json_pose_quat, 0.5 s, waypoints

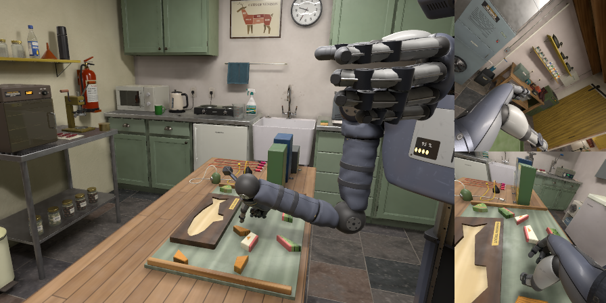R 244 -503 863, 6 -40 -91, -98 -20 3, 22, tips 15 21 125, 15 72 125, 6 43 74, -10 40 66, -21 39 59. L 572 78 1370, 77 -63 -1, -63 -77 12, 96, tips 15 12 123, 21 -106 124, 4 -106 125, -13 -107 122, -28 -104 102. Base. Camera 826 288 1358, -51 -82 -26, -85 53 1
{"right": {"position": [0.244, -0.503, 0.863], "rotation": [0.142, 0.760, -0.616, 0.153], "gripper": 0.022, "thumb": [0.015, 0.021, 0.125], "index": [0.015, 0.072, 0.125], "middle": [0.006, 0.043, 0.074], "ring": [-0.010, 0.040, 0.066], "little": [-0.021, 0.039, 0.059]}, "left": {"position": [0.572, 0.078, 1.370], "rotation": [0.275, 0.683, -0.201, 0.647], "gripper": 0.096, "thumb": [0.015, 0.012, 0.123], "index": [0.021, -0.106, 0.124], "middle": [0.004, -0.106, 0.125], "ring": [-0.013, -0.107, 0.122], "little": [-0.028, -0.104, 0.102]}, "base": [0.000, 0.000, 0.000]}

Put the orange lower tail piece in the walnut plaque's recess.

{"right": {"position": [0.245, -0.502, 0.888], "rotation": [0.135, 0.760, -0.619, 0.144], "middle": [0.006, 0.043, 0.073], "little": [-0.022, 0.039, 0.059]}}
